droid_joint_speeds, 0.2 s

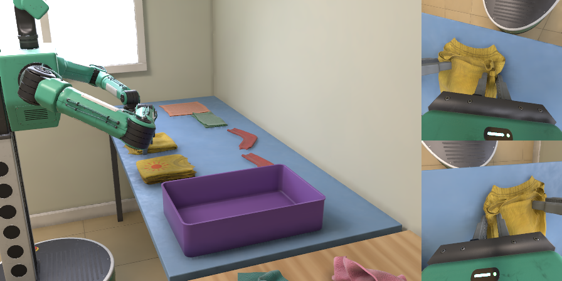R joints 65 33 -89 112 71 -67 -106, 470 -26 18, -3 33 -94, -6 94 33, 22. L joints 63 47 -88 119 70 -65 -104, 459 112 19, 2 -33 -94, -7 94 -34, 22. Torso joints 638. Base. Camera 166 -1900 740, 30 89 -34, 95 -32 -2

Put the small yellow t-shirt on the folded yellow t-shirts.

[-0.04, 0.00, 0.03, -0.04, 0.06, 0.08, -0.06, 0.83, -0.04, 0.02, 0.03, 0.00, 0.01, 0.11, -0.04, 0.83, 0.000, 0.000, 0.000, 0.00]
